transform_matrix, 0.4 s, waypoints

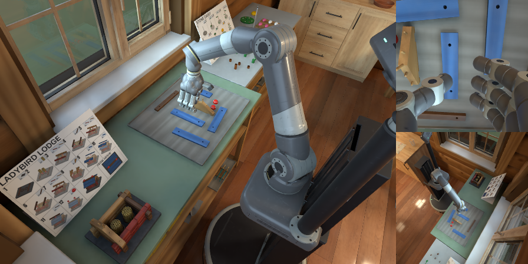R 584 -194 160, 0 1 -100, 1 100 1, 26, tips 0 -26 176, 30 24 178, 0 24 178, -30 24 178. Base. Camera 104 614 1025, 31 -58 -75, -85 -52 4
matrix: -1.000 0.012 0.001 0.584 0.012 1.000 0.010 -0.194 -0.001 0.010 -1.000 0.160; gripper: 0.026; thumb: 0.000 -0.026 0.176; index: 0.030 0.024 0.178; middle: 0.000 0.024 0.178; ring: -0.030 0.024 0.178
base: 0.000 0.000 0.000

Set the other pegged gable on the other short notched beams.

matrix: -1.000 0.011 0.006 0.597 0.011 1.000 -0.001 -0.322 -0.006 -0.001 -1.000 0.114; gripper: 0.027; index: 0.030 0.023 0.178; ring: -0.030 0.023 0.178
